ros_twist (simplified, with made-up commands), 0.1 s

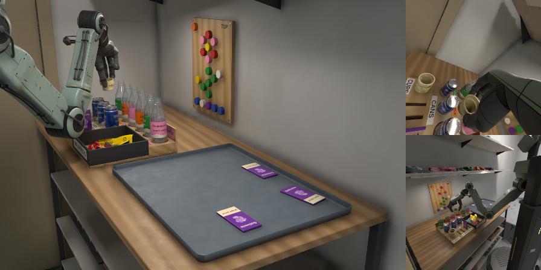R 185 596 219, 8 10 -99, -5 99 9, 44, tips 20 24 148, 31 87 150, 8 86 150, -13 51 67. Base. Camera 684 -979 523, -9 95 -31, 100 9 0

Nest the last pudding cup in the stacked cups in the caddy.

twist: {linear: {x: -0.227, y: 0.063, z: -0.080}, angular: {x: -0.24, y: 0.14, z: 0.10}}
gripper: {position: 0.029}
thumb: {thumb_x: 0.000, thumb_y: 0.000, thumb_z: 0.000}
index: {index_x: 0.000, index_y: 0.000, index_z: 0.000}
middle: {middle_x: 0.000, middle_y: 0.000, middle_z: 0.000}
ring: {ring_x: 0.000, ring_y: 0.000, ring_z: 0.000}
cmd_vel: {linear: {x: 0.000, y: 0.000}, angular: {z: 0.00}}
